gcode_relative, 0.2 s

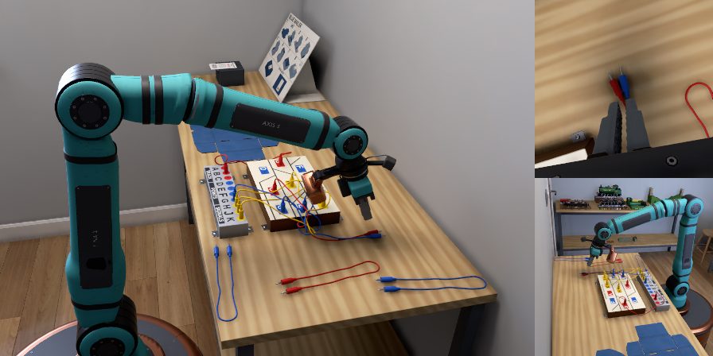R 705 -131 878, 31 -11 -95, -33 -94 0, 7. Camera 20 -981 1604, 37 78 -51, 90 -43 1

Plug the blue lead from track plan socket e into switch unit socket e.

G91 G1 X15.9 Y-6.1 Z-13.0 A0.1 B0.1 C-1.4 S8.7
